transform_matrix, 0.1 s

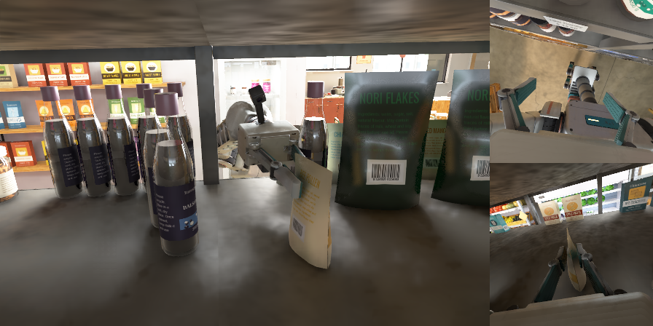R 745 -454 1561, 96 21 -17, 21 -98 0, 24. L 327 217 1437, 0 0 -100, 0 -100 0, 144. Camera 1150 -567 1725, -95 7 -31, 8 100 -2
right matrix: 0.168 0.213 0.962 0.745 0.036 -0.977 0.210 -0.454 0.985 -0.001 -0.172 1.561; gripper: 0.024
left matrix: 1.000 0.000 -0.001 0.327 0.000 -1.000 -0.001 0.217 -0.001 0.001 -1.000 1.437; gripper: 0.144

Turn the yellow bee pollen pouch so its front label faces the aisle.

right matrix: 0.169 0.210 0.963 0.738 0.035 -0.978 0.207 -0.456 0.985 -0.001 -0.173 1.557; gripper: 0.023
left matrix: 1.000 0.000 0.000 0.327 0.000 -1.000 0.000 0.218 0.000 0.000 -1.000 1.437
